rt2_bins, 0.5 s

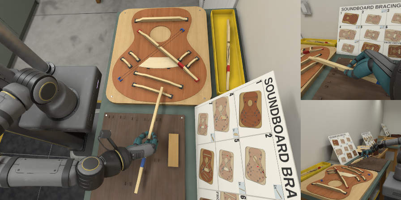R 439 -128 53, 11 71 -70, 99 -15 0, 1, tips 13 29 104, 13 48 105, 5 37 60. Base. Camera 506 -247 641, -11 38 -92, 99 6 -10

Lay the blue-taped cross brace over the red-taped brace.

0 156 218 128 128 127 88 255 128 128 128 128 128 128 128 128 128 128 128 128
